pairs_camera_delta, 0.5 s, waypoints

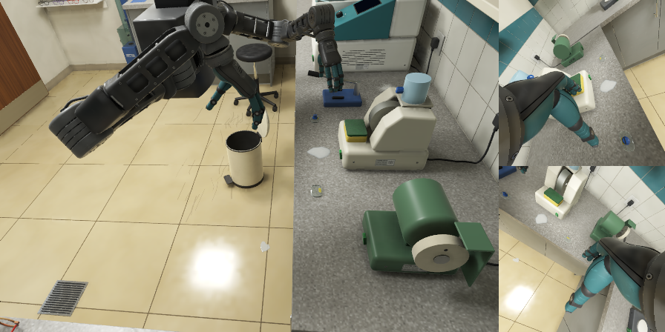R -40 -131 802, -26 71 65, 96 28 8, 96, tips 15 -12 123, 21 106 124, 4 106 125, -13 107 122. L 280 -306 1178, 14 73 67, -18 -65 74, 96, tips 15 12 123, 21 -106 124, 4 -106 125, -13 -107 122. Base. Camera 1663, -8 -76 -65

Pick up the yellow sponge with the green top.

R: position x=+0 y=+0 z=+0 rotation rx=+0.1 ry=+0.1 rz=+0.0 thumb thumb_x=+0 thumb_y=+0 thumb_z=+0 index index_x=+0 index_y=+0 index_z=+0 ring ring_x=+0 ring_y=+0 ring_z=+0 | L: position x=+55 y=+125 z=-108 rotation rx=+2.1 ry=+13.3 rz=+8.9
